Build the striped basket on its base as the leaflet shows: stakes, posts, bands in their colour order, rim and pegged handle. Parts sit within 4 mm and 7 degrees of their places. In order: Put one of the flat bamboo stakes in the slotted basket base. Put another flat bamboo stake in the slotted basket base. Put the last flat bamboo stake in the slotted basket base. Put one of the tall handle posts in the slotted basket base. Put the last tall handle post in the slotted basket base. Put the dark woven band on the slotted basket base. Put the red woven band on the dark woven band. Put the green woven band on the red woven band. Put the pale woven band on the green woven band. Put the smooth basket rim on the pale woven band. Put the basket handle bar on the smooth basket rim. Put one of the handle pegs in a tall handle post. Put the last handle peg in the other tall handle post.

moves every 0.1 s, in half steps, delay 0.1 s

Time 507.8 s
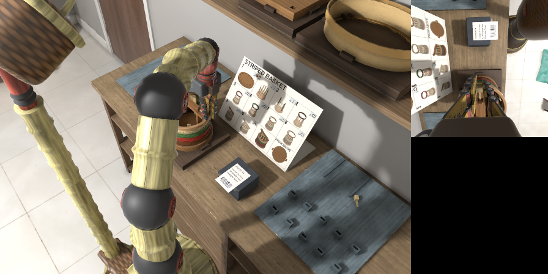C550 R486743479500600499423499436013e464633385

R498500500
R500500498
R500500496
R500500496
R500500498
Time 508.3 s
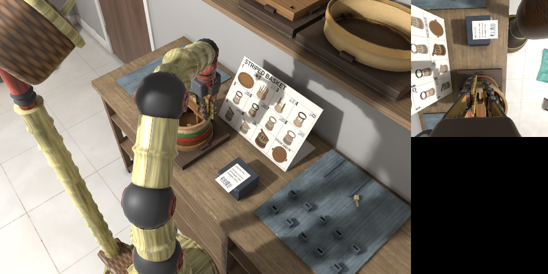C550 R486744479500600499423499437013e464633386

R500500498
R498500496
R498500496
R500496496
hold
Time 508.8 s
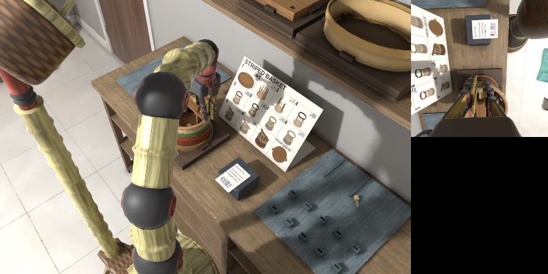C550 R486745479500600499422499437013e464633386

hold
hold
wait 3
R498496498
R494496500
R492496502
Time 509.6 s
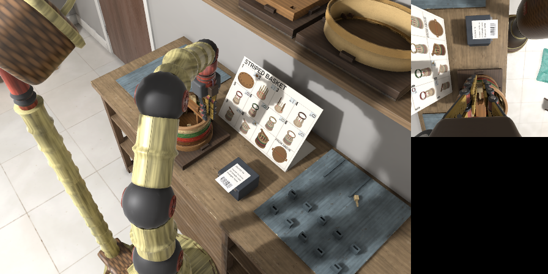C550 R485745479500600499422499437013e463633386

R494496504
R494496504
R494496504
R494496506
R494496506
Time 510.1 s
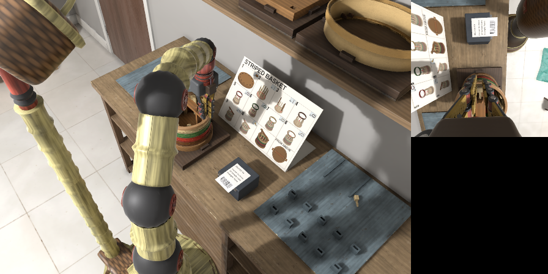C550 R484745481500600499423499437013e463634387

R494496504
R494496504
R492496504
R492496504
R494496504
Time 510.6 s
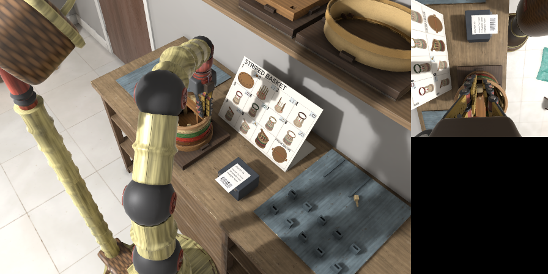C550 R482745483500600499422499437013e463635389

R496496502
hold
hold
hold
hold
hold
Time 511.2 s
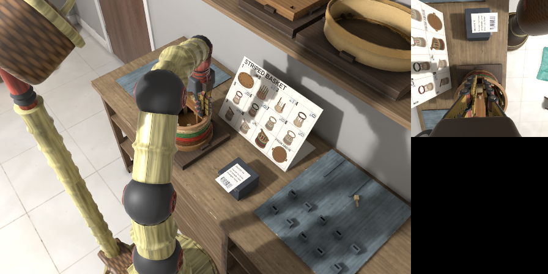C550 R481745484500600499423499437013e462635390

hold
R500496496
hold
hold
R500496496500500500515
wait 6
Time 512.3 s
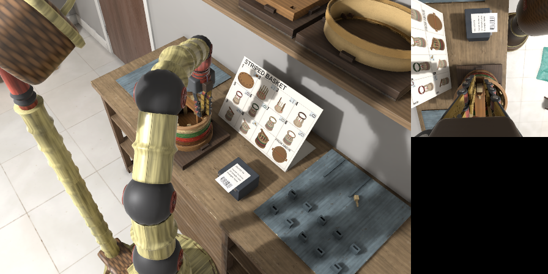C550 R481745484500600499423499437024e462635390

hold
R502488496
R504472492
R511462487502496500500
R523464481502490500500
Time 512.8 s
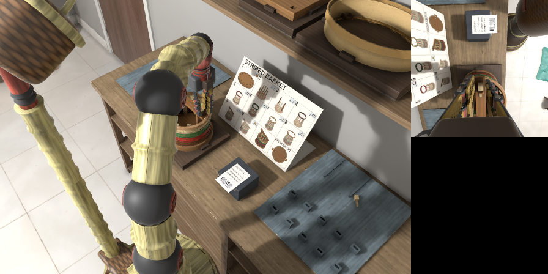C550 R482741484500600499423499436028e462634389

R551482472500478500500
R582510462498460500500
R604534455498448500500
R614540451500442500500
R616538449500440498500
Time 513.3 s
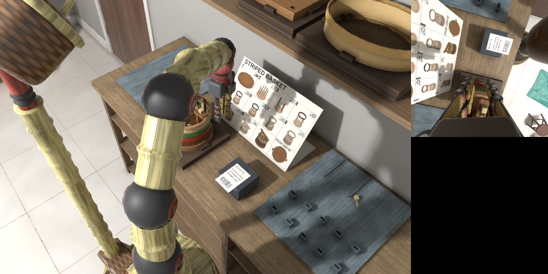C550 R501743475499600499448499415028e468633385

R616538449500440498500
R616538449500440498500
R616538449500440498500
R616540449500440498500
R616540449500440498500
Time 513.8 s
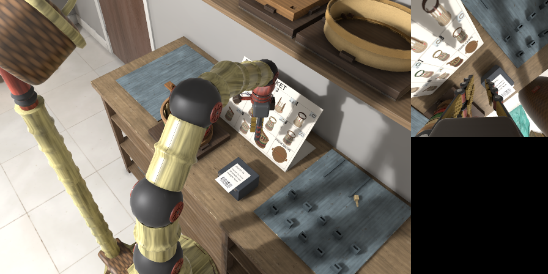C550 R533754462499600499502500400028e481636384

R618538449500440498500
R616538449500440496500
R616538449500440496500
R616540449500442498500
R616540451500442498500
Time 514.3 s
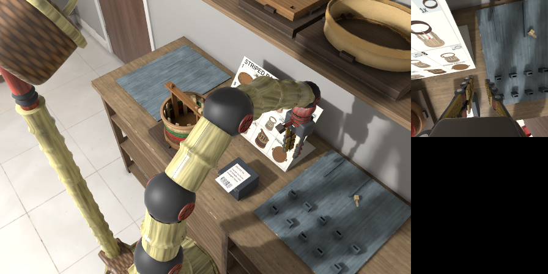C550 R565766449499600500556500417028e498644385

R616540451500442498500
R616538451500444498500
R616538449500446496500
R616540449500446496500
R616538451500444496500
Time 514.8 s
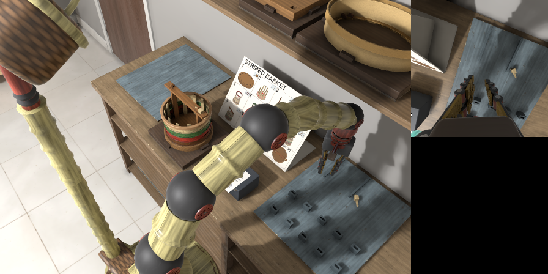C550 R597777436499600500590501456028e518657385

R610542453500450498500
R598552460500460498500
R575552469500472496500
R543540482502486496500
R518522491
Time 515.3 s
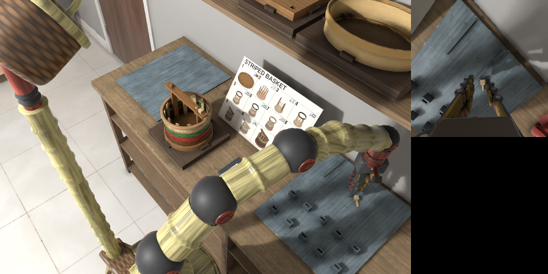C550 R624792425499600500600501493028e538678382

hold
R498496502
hold
hold
hold
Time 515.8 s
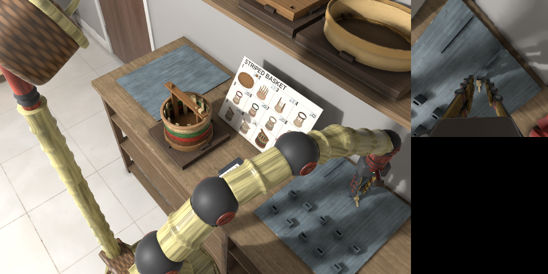C550 R624793425500600500600500493028e539679382

hold
R494496502
R494496504
hold
hold
hold
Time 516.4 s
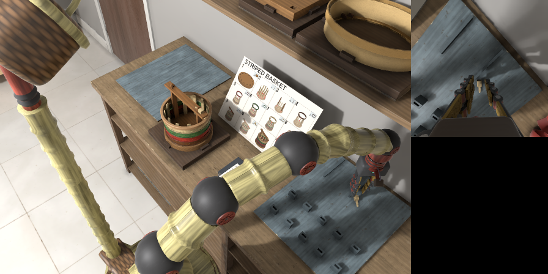C550 R624793426500600500600500493028e539679383

R496502498
R496508498
R496514500
R496516500
R496516500
R496512500
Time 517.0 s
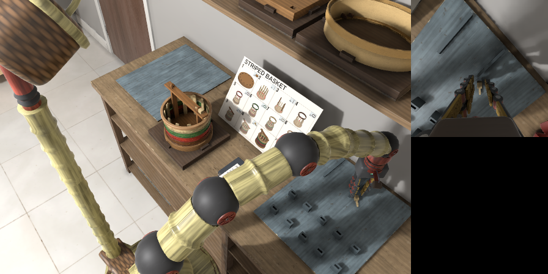C550 R624796426500600500600500493028e539680383

R496504500
hold
R498496498
R498496498500502500472
hold
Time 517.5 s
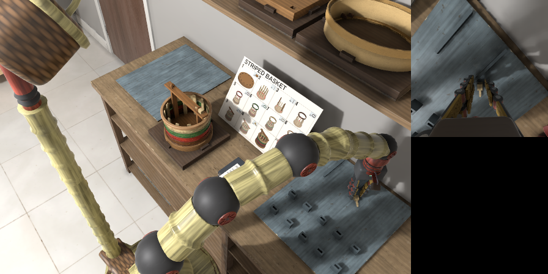C550 R624799426500600500600500493028e540681383

hold
hold
hold
hold
hold
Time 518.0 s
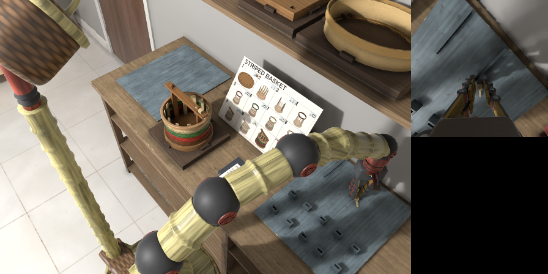C550 R624799426500600500600500492017e540681383

hold
hold
hold
R496480500
R490464504500498500500
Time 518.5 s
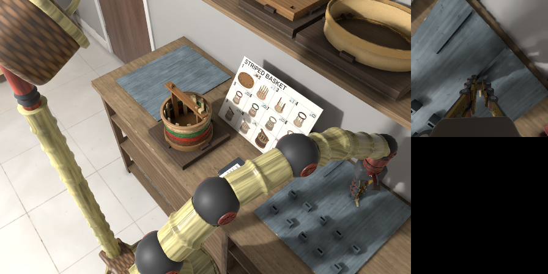C550 R624799426500600500600500492013e540681383

R465454518500496500500
R435456533498492500500
R408454548498488500500
R392454557500486500500
R389454559500486500500
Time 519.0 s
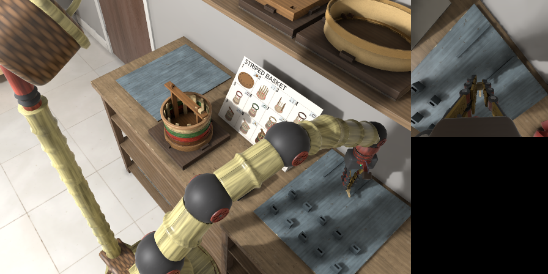C550 R612789432500600500600500498013e530670385

R389454559500486502500
R389454559500486504500
R387456559500486504500
R387456559500486502500
R389456559500486502500
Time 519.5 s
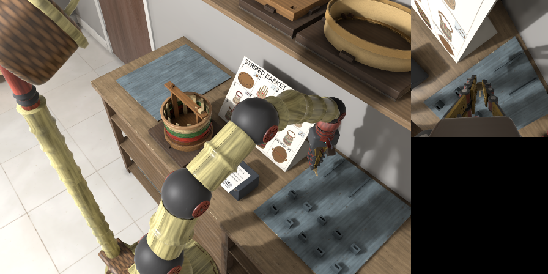C550 R578776450501600500599499512013e507652390

R389454559500486502500
R389456559500486502500
R389454559500484502500
R391454559500484504500
R390454557500486504500
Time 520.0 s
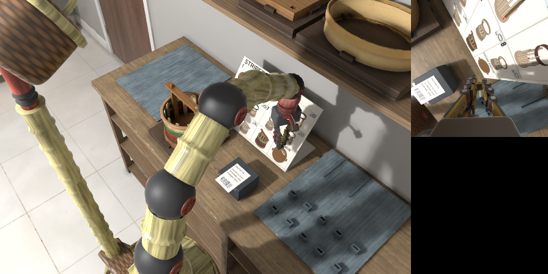C550 R551766465501600500597499524013e493646392

R388456557502486502500
R389454559502486502500
R389454559500486502500
R391456559500486502500
R391456559500486502500
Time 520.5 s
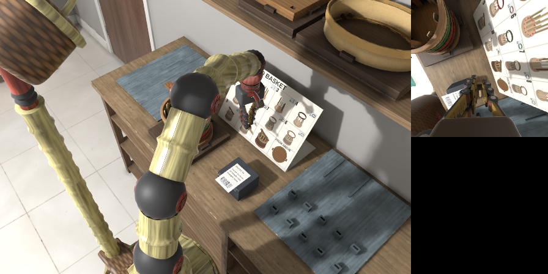C550 R520754481501600500593499537013e479641394

R390454557502486502500
R388454557502486502500
R388454557500486502500
R388456557500486502500
R390456557502484502500
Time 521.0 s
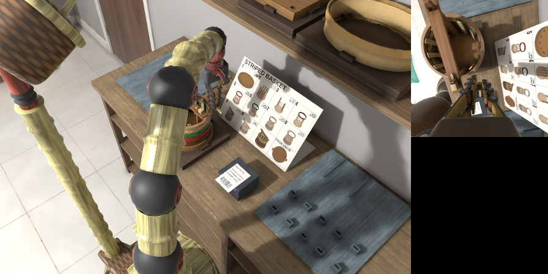C550 R490743497501600500587499549013e467640400

R391456559502484502500
R391460561500486502500
R393470567500488502500
R397486577502492502500
R404500584502494502500
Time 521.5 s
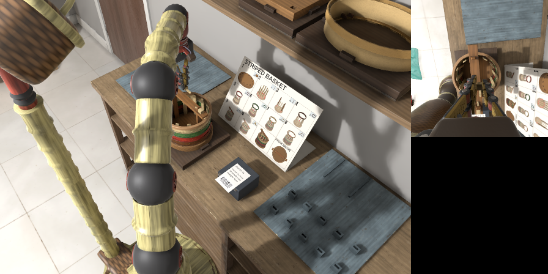C550 R460733514501600500580500561013e455646411

R416516586502496502500
R433528577
R466534542
R492530506
R506512490
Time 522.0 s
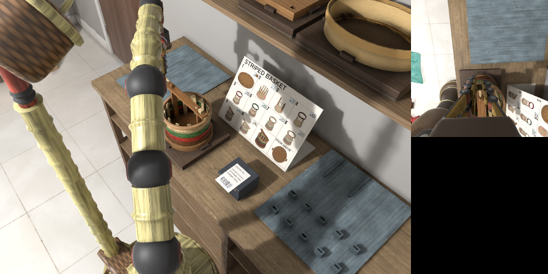C550 R440738535500600499578500563013e447664429

R506500492
hold
hold
hold
hold
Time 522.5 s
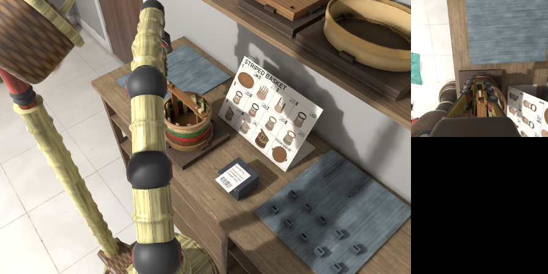C550 R440741535500600500578500563013e447664429

R502494492
R504494490
R504494492
hold
hold
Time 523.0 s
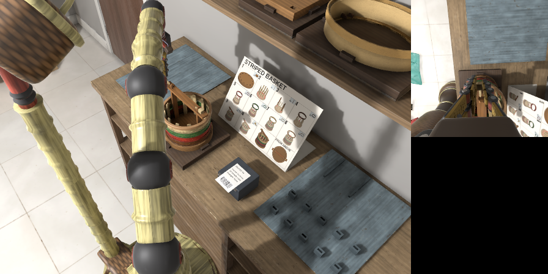C550 R441740534500600501578500563013e447662428

hold
hold
R502498494
R504500494
R506502494
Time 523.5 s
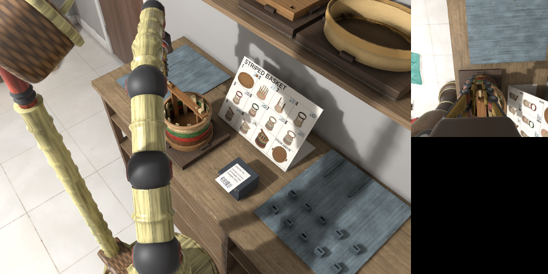C550 R441741534500600501578500563013e447662428

R506502494500498500500
hold
R500500496500500500500
R500500496
R500500494
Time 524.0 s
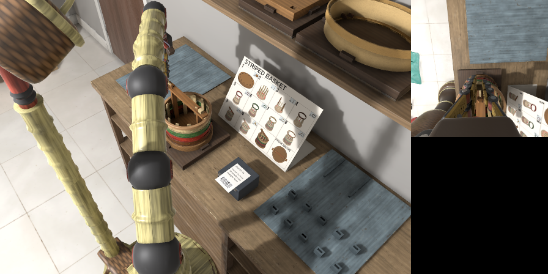C550 R442742533500600501577500564013e448662428

R500500494
hold
R500496496
hold
hold
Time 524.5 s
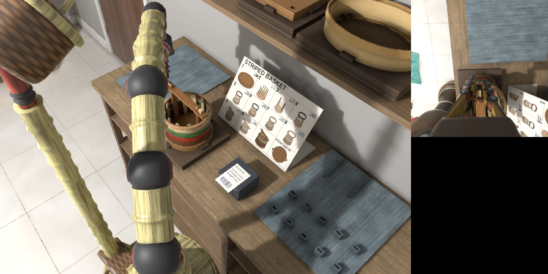C550 R442742533500600500577500563013e448662428

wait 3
R502496496
R504496494
R506496492
R506496490
R506496490
R508496490
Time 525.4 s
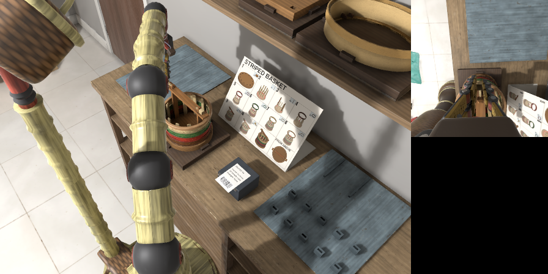C550 R443742532500600500577500563013e448661427

R507496488
R507496488
R505496488
R505496488
R507496488
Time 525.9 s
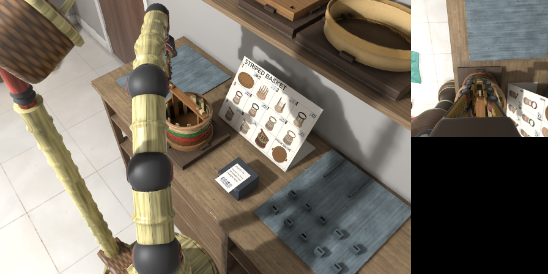C550 R445742530500600501577500563013e449659425

R507496488
R506496490
R506496492
R504496492
hold
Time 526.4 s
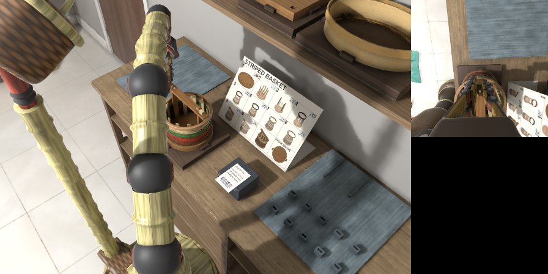C550 R446742528500600501577500563013e450658423

hold
hold
hold
R502496494
hold
R504496492
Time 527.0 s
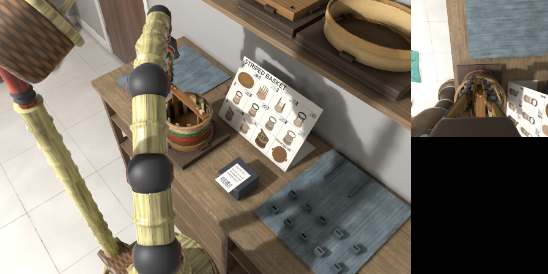C550 R447742528500600500577500563013e450657423

hold
R502496494
hold
R498496498
R496498500
R496498500
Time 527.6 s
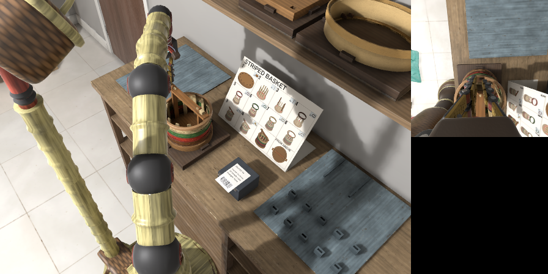C550 R447742527500600500577500563013e450657422

R498498500
hold
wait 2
R500498496500500500515
hold
hold
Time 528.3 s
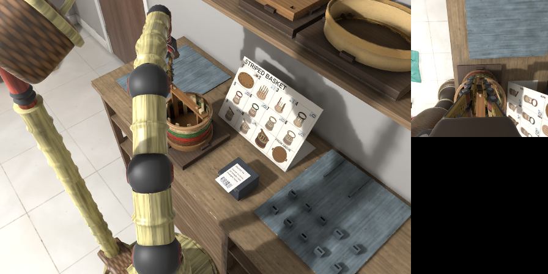C550 R447742528500600500577500563013e450658423

hold
hold
hold
hold
hold
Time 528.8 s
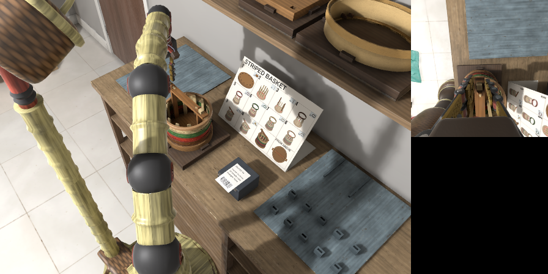C550 R446742528500600500577500563028e450658423

R498486498
R496472500
R494458498500500500532
R490448492
R481442477
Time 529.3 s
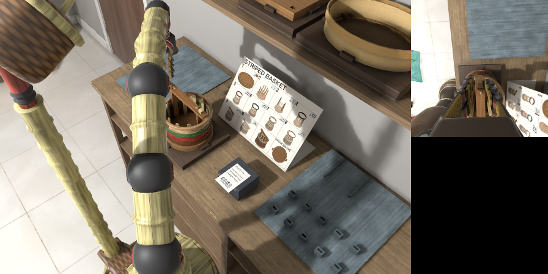C550 R445737529500600500577500563028e450657423

R472442451
R467444433
R465444430
R467446431
R467448433
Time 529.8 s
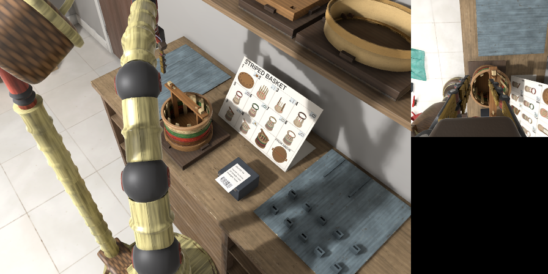C550 R437722515500600501577499563052e447645411

R471454443
R478464457
R487478473
hold
R500496496
